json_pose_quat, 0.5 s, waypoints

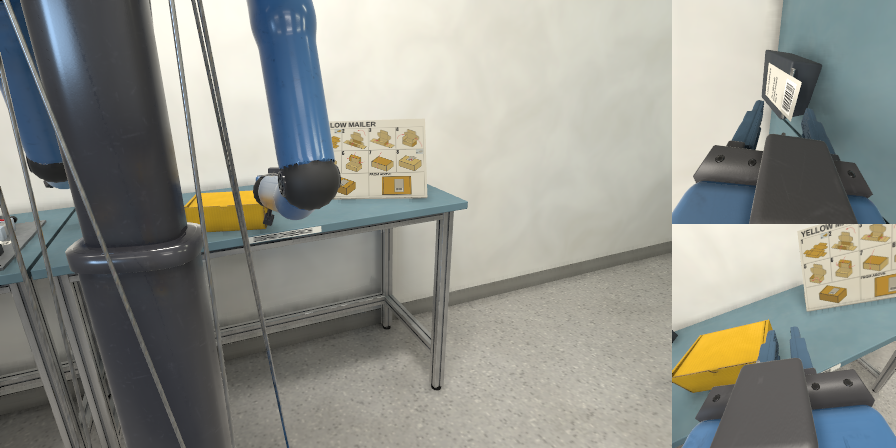R 467 -172 1008, 99 -4 -14, -5 -100 -5, 20. L 694 443 965, 83 16 -53, -52 -10 -85, 56. Base. Camera -713 -252 1302, 94 -6 -34, -8 -100 -4
{"right": {"position": [0.467, -0.172, 1.008], "rotation": [0.000, -0.756, 0.034, -0.654], "gripper": 0.020}, "left": {"position": [0.694, 0.443, 0.965], "rotation": [0.375, -0.675, 0.556, -0.308], "gripper": 0.056}, "base": [0.000, 0.000, 0.000]}

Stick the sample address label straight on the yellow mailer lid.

{"left": {"position": [0.731, 0.451, 0.942]}}
